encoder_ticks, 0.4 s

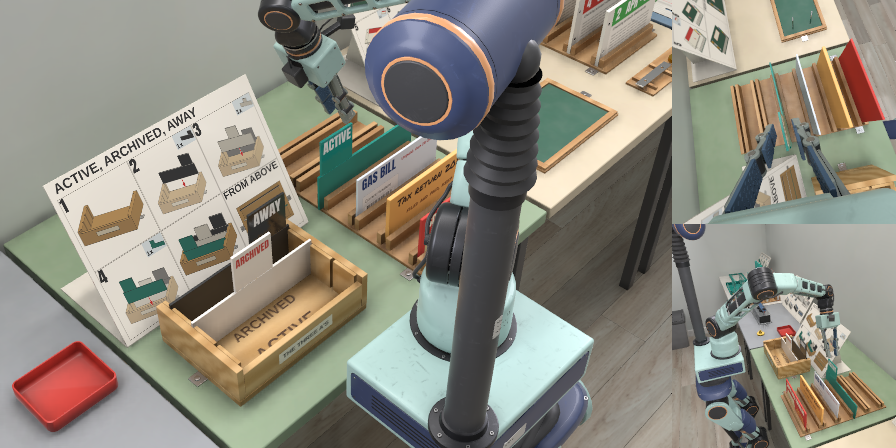R joints -118 -46 -109 103 -71 79 -59, 498 -223 221, 0 -42 -91, -100 -1 1, 30. Torso joints 383. Base. Camera -480 765 1237, 52 -52 -68, -71 -70 0
702,1519,806,3220,1244,2948,1371,30,383,0,0,2048

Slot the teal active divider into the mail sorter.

694,1478,764,3222,1190,2912,1386,30,383,0,0,2048
